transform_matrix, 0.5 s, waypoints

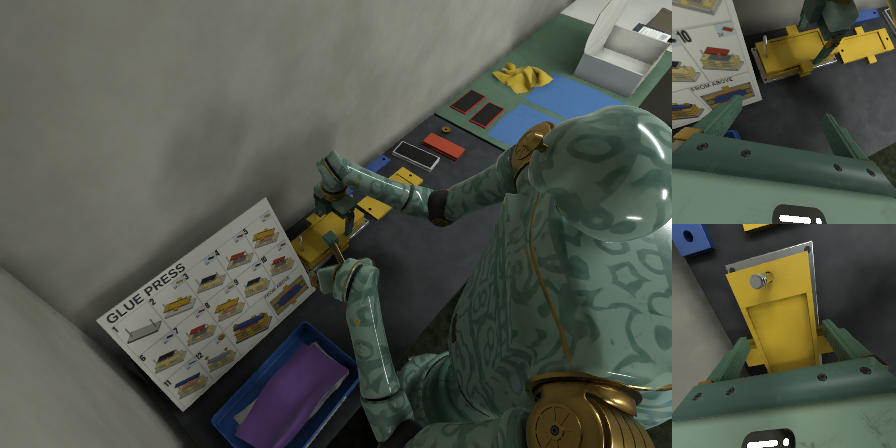R 476 -315 58, 1 0 -100, -86 51 -1, 101. L 414 -87 182, 28 -56 -78, -89 -46 1, 110. Base. Camera 315 383 992, 13 -59 -80, -98 -21 0
right matrix: -0.511 -0.859 0.006 0.476 -0.859 0.511 0.000 -0.315 -0.003 -0.005 -1.000 0.058; gripper: 0.101
left matrix: 0.369 -0.887 0.279 0.414 -0.691 -0.462 -0.555 -0.087 0.621 0.012 -0.784 0.182; gripper: 0.110
base: 0.000 0.000 0.000

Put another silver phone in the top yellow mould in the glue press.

right matrix: -0.512 -0.859 0.006 0.476 -0.859 0.512 -0.002 -0.311 -0.002 -0.006 -1.000 0.105
left matrix: 0.368 -0.887 0.280 0.414 -0.692 -0.463 -0.554 -0.088 0.621 0.011 -0.784 0.182
